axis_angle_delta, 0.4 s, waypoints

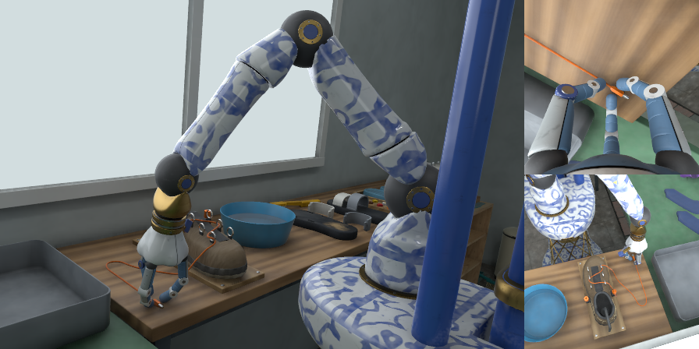R 395 320 16, 20 0 -98, -98 1 -20, 20, tips 0 -18 147, 16 8 146, -15 9 146. Base. Camera -271 763 431, 67 -72 -20, -71 -69 9

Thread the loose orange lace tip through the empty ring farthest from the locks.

position: 0.0 0.0 -0.2; gripper: 0.5; thumb: 0.0 1.0 -0.1; index: -0.7 -0.3 0.0; middle: 0.6 -0.3 0.0
base: 0.0 0.0 0.0
